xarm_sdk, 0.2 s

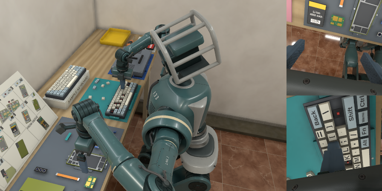R 359 -258 44, 0 0 -100, -100 1 0, 0. L 289 344 205, 0 0 -100, 0 -100 0, 110. Base. Camera 35 795 887, 14 -76 -64, -97 -22 4
right.set_servo_cartesian([359.3, -257.6, 43.8, -180.0, 0.0, -90.3])
right.set_gripper_position(0)
left.set_servo_cartesian([288.8, 344.2, 204.7, 179.9, -0.1, 0.0])
left.set_gripper_position(850)
base.move(0.0, 0.0, 0.0)

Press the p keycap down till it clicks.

right.set_servo_cartesian([359.3, -257.6, 33.5, -180.1, 0.0, -90.3])
left.set_servo_cartesian([288.9, 344.1, 204.7, 179.9, -0.1, 0.0])
base.move(0.0, -0.2, 0.0)
